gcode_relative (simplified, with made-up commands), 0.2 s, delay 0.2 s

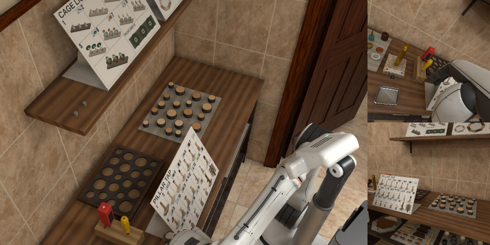R 165 414 320, 0 0 -100, 100 0 0, 136, tips 21 -16 175, 33 148 177, 9 149 178, -15 57 101, -30 52 98. Base. Camera -177 746 1523, 49 -46 -74, -68 -73 1

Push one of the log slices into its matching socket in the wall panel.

G91 G1 X8.5 Y-11.1 Z2.4 A-0.2 B-0.1 C-1.0 S130.7
M100 (thumb) 0.2 7.7 0.9
M100 (index) 0.3 -11.2 1.1
M100 (middle) -0.1 -8.0 0.0
M100 (ring) -0.8 0.3 -4.2
M100 (little) -0.5 1.9 -4.7
